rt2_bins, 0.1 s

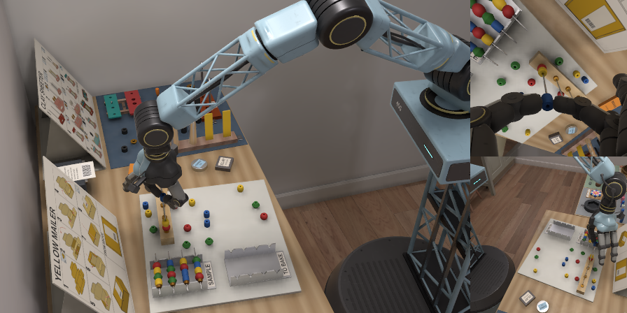R 848 89 162, -1 -19 -98, 69 -71 13, 12, tips 0 -20 158, 30 97 176, 0 15 160, -30 99 175. Camera 841 1237 1228, -12 -76 -63, -99 16 0

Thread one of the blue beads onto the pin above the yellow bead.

0 128 128 123 128 128 128 255 128 128 128 128 128 128 128 128 128 128 128 128
